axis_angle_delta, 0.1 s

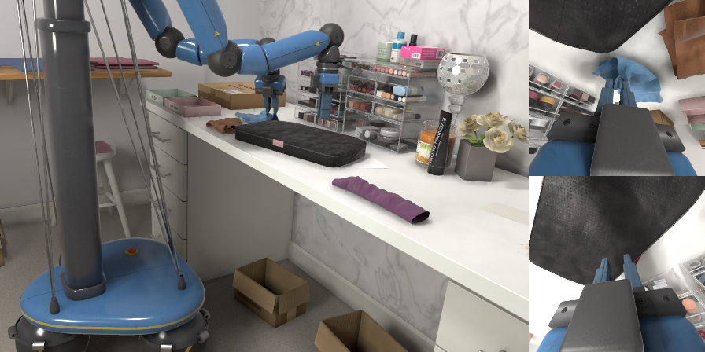R 543 -318 853, 0 -1 -100, 44 90 -1, 26. L 528 -60 819, 32 28 -91, -67 74 -1, 16. Base. Camera -372 -1405 1126, 52 79 -32, 84 -53 6

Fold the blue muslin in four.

right position: 0.0 0.0 0.0
left position: 0.1 0.1 -0.3; rotation: -0.11 0.77 -0.62 0.1
base: 0.0 0.0 0.0
